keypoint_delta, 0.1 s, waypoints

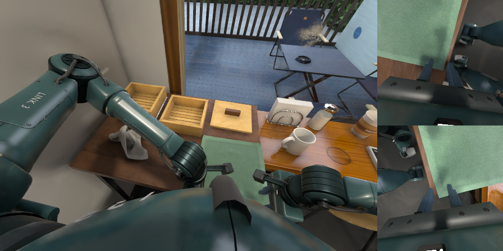R 230 502 137, -13 98 14, 20 -11 97, 34. L 37 501 178, 18 98 7, -21 10 -97, 34. Base. Head 11 49. Camera 536, 0 75 66, 100 0 0

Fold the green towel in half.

R500504497499500503499499503 L500503499499501499500501499 B501500500 E501500
